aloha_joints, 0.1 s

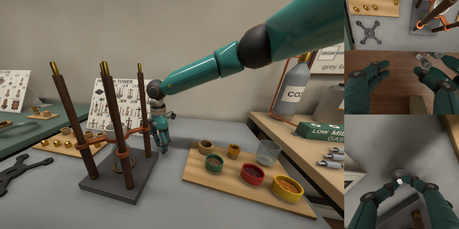R joints 70 53 -80 75 -96 68 38, 516 -284 761, 0 -1 -100, -100 1 0, 19, tips 0 -13 146, 12 7 146, -12 37 147. L joints 106 47 -78 85 -76 92 -83, 499 99 1062, 1 1 -100, -81 -59 -1, 51, tips 0 35 146, 12 -34 147, -12 -33 147. Torso joints 481. Base. Head -41 23. Camera 178 -60 1073, 70 -60 -39, -65 -76 0
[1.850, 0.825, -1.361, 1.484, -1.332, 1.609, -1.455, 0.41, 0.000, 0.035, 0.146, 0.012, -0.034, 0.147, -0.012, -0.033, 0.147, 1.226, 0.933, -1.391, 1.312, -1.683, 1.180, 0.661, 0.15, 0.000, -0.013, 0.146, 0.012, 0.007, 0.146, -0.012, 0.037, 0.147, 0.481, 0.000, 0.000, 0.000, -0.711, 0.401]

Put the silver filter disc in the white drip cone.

[1.850, 0.825, -1.361, 1.485, -1.332, 1.609, -1.454, 0.41, 0.000, 0.035, 0.146, 0.012, -0.033, 0.147, -0.012, -0.034, 0.147, 1.246, 0.958, -1.383, 1.345, -1.672, 1.206, 0.671, 0.03, 0.000, -0.004, 0.142, 0.012, -0.005, 0.140, -0.012, 0.038, 0.147, 0.481, 0.000, 0.000, 0.000, -0.710, 0.401]
